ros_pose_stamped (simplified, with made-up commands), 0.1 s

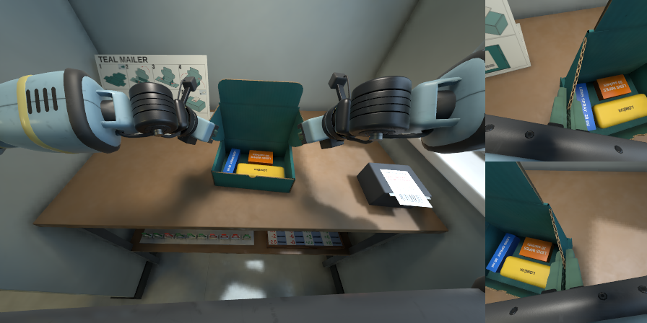R 553 -187 166, 64 12 -75, 26 -96 6, 2. L 599 73 148, 61 -33 -72, -54 -84 -7, 2. Base. Head -2 49. Camera 210 -3 453, 66 -3 -75, -4 -100 0
right_pose: {position: {x: 0.5533, y: -0.1873, z: 0.1661}, orientation: {x: -0.927, y: -0.133, z: -0.350, w: 0.017}}
right_gripper: {position: 0.0023}
left_pose: {position: {x: 0.5989, y: 0.0732, z: 0.1475}, orientation: {x: 0.887, y: -0.273, z: 0.365, w: 0.075}}
left_gripper: {position: 0.0022}
base: {forward: 0.0000, left: 0.0000, turn_left: 0.000}
head: {pan: -0.039, tilt: 0.849}

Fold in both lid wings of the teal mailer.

right_pose: {position: {x: 0.5496, y: -0.1731, z: 0.1629}, orientation: {x: -0.929, y: 0.002, z: -0.370, w: -0.017}}
right_gripper: {position: 0.0001}
left_pose: {position: {x: 0.5914, y: 0.0607, z: 0.1436}, orientation: {x: 0.907, y: -0.145, z: 0.393, w: 0.041}}
left_gripper: {position: 0.0004}
base: {forward: 0.0001, left: 0.0000, turn_left: 0.000}
head: {pan: -0.038, tilt: 0.849}
